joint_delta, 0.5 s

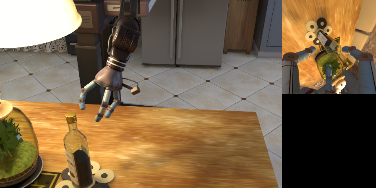R joints 79 247 230 -25 -70 54, 148 -1003 265, -33 -42 -85, -52 -67 53, 79, tips 0 -48 147, 41 24 147, -41 24 146. Torso joints 763. Camera 473 -1832 867, -18 83 -52, 98 20 -2

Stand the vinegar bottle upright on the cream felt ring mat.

R463474474472520503501t500500500i501500500m500500500
